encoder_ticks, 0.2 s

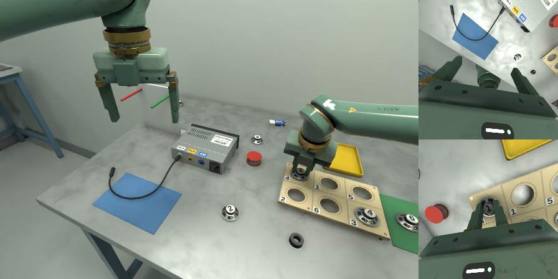R joints 110 30 -114 79 -117 81 -126, 635 -221 43, 24 -11 -96, -44 -90 -1, 24. L joints 126 31 -95 85 154 -125 102, 530 164 260, 0 0 -100, 6 -100 0, 110. Torso joints 262. Base. Camera 186 7 462, 80 7 -59, 8 -100 0
3300,2391,753,2946,721,2969,612,24,3480,2404,973,3015,3805,628,3206,110,262,0,0,2048

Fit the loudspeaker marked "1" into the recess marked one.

3300,2390,753,2943,722,2969,608,13,3480,2403,973,3015,3805,628,3206,110,262,0,0,2048
